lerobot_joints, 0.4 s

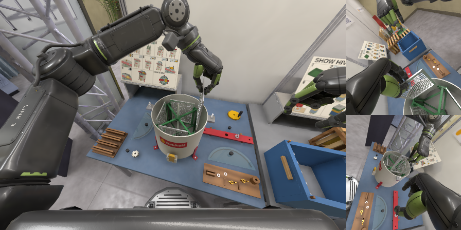R joints 97 94 -49 126 127 -90 -5, 264 -307 1191, 0 0 -100, 65 76 0, 30, tips 15 16 124, 15 78 125, 6 44 74, -10 40 66, -21 39 59. L joints 99 9 -76 77 119 -74 -35, 419 -112 1147, -2 -5 -100, 27 96 -5, 0, tips 14 -37 124, 23 -52 125, 4 -50 125, -10 -43 56, -22 -42 51. Torso joints 432. Base. Camera 99 -3 1396, 64 0 -77, 0 -100 0
{"right_j1.pos": 96.6, "right_j2.pos": 94.4, "right_j3.pos": -48.6, "right_j4.pos": 126.4, "right_j5.pos": 126.8, "right_j6.pos": -90.4, "right_j7.pos": -5.2, "right_grip.pos": 31, "right_thumb_x.pos": 15.2, "right_thumb_y.pos": 16.2, "right_thumb_z.pos": 124.3, "right_index_x.pos": 15.5, "right_index_y.pos": 77.6, "right_index_z.pos": 125.4, "right_middle_x.pos": 6.0, "right_middle_y.pos": 43.8, "right_middle_z.pos": 73.9, "right_ring_x.pos": -10.0, "right_ring_y.pos": 39.9, "right_ring_z.pos": 65.7, "right_little_x.pos": -21.1, "right_little_y.pos": 38.9, "right_little_z.pos": 59.5, "left_j1.pos": 99.4, "left_j2.pos": 9.4, "left_j3.pos": -75.6, "left_j4.pos": 77.5, "left_j5.pos": 119.1, "left_j6.pos": -74.4, "left_j7.pos": -35.2, "left_grip.pos": 0, "left_thumb_x.pos": 13.7, "left_thumb_y.pos": -37.5, "left_thumb_z.pos": 123.7, "left_index_x.pos": 23.2, "left_index_y.pos": -51.8, "left_index_z.pos": 124.6, "left_middle_x.pos": 3.9, "left_middle_y.pos": -50.1, "left_middle_z.pos": 124.9, "left_ring_x.pos": -10.0, "left_ring_y.pos": -43.0, "left_ring_z.pos": 55.6, "left_little_x.pos": -22.0, "left_little_y.pos": -41.9, "left_little_z.pos": 51.1, "t1.pos": 431.6, "forward.pos": 0.0, "left.pos": 0.0, "turn_left.pos": 0.0}

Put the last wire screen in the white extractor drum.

{"right_j1.pos": 96.6, "right_j2.pos": 94.4, "right_j3.pos": -48.6, "right_j4.pos": 126.4, "right_j5.pos": 126.8, "right_j6.pos": -90.4, "right_j7.pos": -5.2, "right_grip.pos": 31, "right_thumb_x.pos": 15.2, "right_thumb_y.pos": 15.5, "right_thumb_z.pos": 124.3, "right_index_x.pos": 15.5, "right_index_y.pos": 78.1, "right_index_z.pos": 125.3, "right_middle_x.pos": 6.0, "right_middle_y.pos": 43.9, "right_middle_z.pos": 73.6, "right_ring_x.pos": -10.0, "right_ring_y.pos": 39.9, "right_ring_z.pos": 65.8, "right_little_x.pos": -21.5, "right_little_y.pos": 38.8, "right_little_z.pos": 59.3, "left_j1.pos": 98.5, "left_j2.pos": 8.4, "left_j3.pos": -75.0, "left_j4.pos": 75.1, "left_j5.pos": 120.1, "left_j6.pos": -76.7, "left_j7.pos": -38.9, "left_grip.pos": 0, "left_thumb_x.pos": 12.4, "left_thumb_y.pos": -55.4, "left_thumb_z.pos": 116.7, "left_index_x.pos": 21.6, "left_index_y.pos": -44.5, "left_index_z.pos": 121.5, "left_middle_x.pos": 5.0, "left_middle_y.pos": -40.7, "left_middle_z.pos": 119.8, "left_ring_x.pos": -10.3, "left_ring_y.pos": -42.4, "left_ring_z.pos": 55.7, "left_little_x.pos": -21.4, "left_little_y.pos": -41.5, "left_little_z.pos": 51.0, "t1.pos": 431.6, "forward.pos": 0.1, "left.pos": 0.0, "turn_left.pos": 0.0}
